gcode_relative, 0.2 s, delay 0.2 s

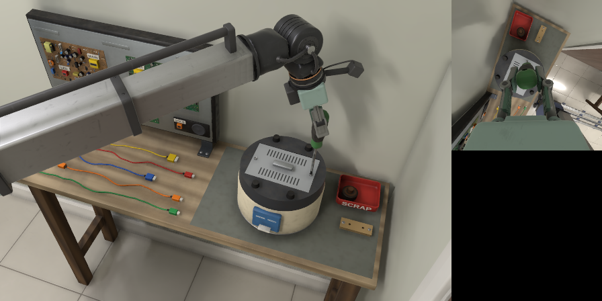R 709 -638 315, 15 -29 -95, -88 -47 1, 32. Base. Camera -15 -709 986, 63 25 -73, 37 -93 0

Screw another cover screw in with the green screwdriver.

G91 G1 X1.5 Y-0.8 Z0.0 A0.1 B-0.1 C-25.4 S0.0
